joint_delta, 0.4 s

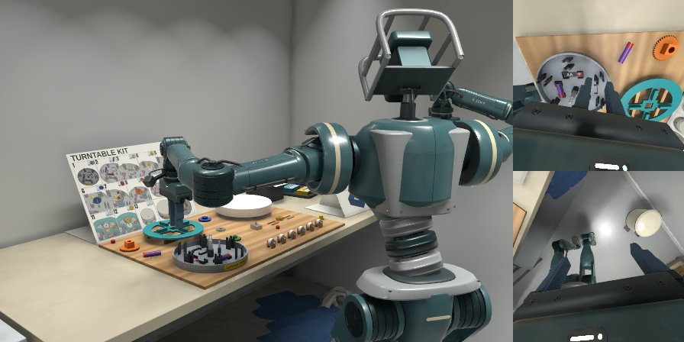R joints 124 74 -93 126 -63 108 -123, 306 -293 264, -1 0 -100, 0 -100 0, 110. L joints 101 116 -94 109 -92 97 -76, 228 571 114, 1 -1 -100, 94 35 0, 25. Torso joints 387. Base. Camera -1096 687 531, 95 -25 -20, -25 -97 1

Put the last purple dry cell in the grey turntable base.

R499502500501499500500500 L494411386310490374308500 B500500500
